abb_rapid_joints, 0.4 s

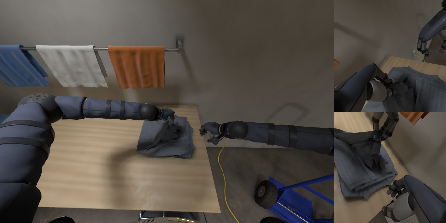R joints 85 65 -115 120 41 -37 51, 469 -218 933, 0 0 -100, 87 49 0, 30, tips 15 24 125, 21 69 125, 4 70 125, -13 70 122, -28 72 109. L joints 87 29 -108 106 46 -41 66, 525 -19 985, 1 -16 -99, -81 57 -10, 0, tips 15 -40 125, 19 -55 127, 4 -54 125, -13 -47 122, -28 -49 109. Torso joints 782. Base. Head 0 46. Camera 131 0 1494, 70 0 -72, 0 -100 0
T_ROB_R: MoveAbsJ [84.8,64.6,-114.7,120.3,41.1,-37.4,50.9], vmax, fine, tool0;
T_ROB_R: g_MoveTo 30.3;
T_ROB_R: Set_thumb [15.2,24.1,124.6];
T_ROB_R: Set_index [21.0,69.2,125.5];
T_ROB_R: Set_middle [3.9,69.5,125.2];
T_ROB_R: Set_ring [-12.6,70.0,121.9];
T_ROB_R: Set_little [-28.0,71.8,109.1];
T_ROB_L: MoveAbsJ [87.2,28.9,-107.5,105.6,45.7,-41.1,66.5], vmax, fine, tool0;
T_ROB_L: g_MoveTo 0.0;
T_ROB_L: Set_thumb [14.5,-39.7,125.2];
T_ROB_L: Set_index [19.3,-55.2,126.7];
T_ROB_L: Set_middle [4.2,-53.5,125.0];
T_ROB_L: Set_ring [-12.8,-47.2,121.6];
T_ROB_L: Set_little [-27.8,-48.8,109.0];
Set_torso [781.7];
Set_base [0.0,0.0,0.0];
Set_head [0.0,45.9];

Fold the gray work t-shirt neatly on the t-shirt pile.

T_ROB_R: g_MoveTo 30.2;
T_ROB_R: Set_thumb [15.5,23.5,124.3];
T_ROB_R: Set_index [21.2,69.8,125.5];
T_ROB_R: Set_middle [3.9,69.4,125.1];
T_ROB_R: Set_ring [-12.6,70.2,122.0];
T_ROB_R: Set_little [-27.9,71.1,109.4];
T_ROB_L: MoveAbsJ [84.9,25.3,-106.2,108.3,39.7,-49.8,73.4], vmax, fine, tool0;
T_ROB_L: Set_thumb [18.9,-75.8,107.0];
T_ROB_L: Set_index [19.6,-33.7,117.3];
T_ROB_L: Set_middle [4.7,-44.3,120.4];
T_ROB_L: Set_ring [-12.7,-46.8,121.4];
T_ROB_L: Set_little [-27.7,-48.7,109.0];
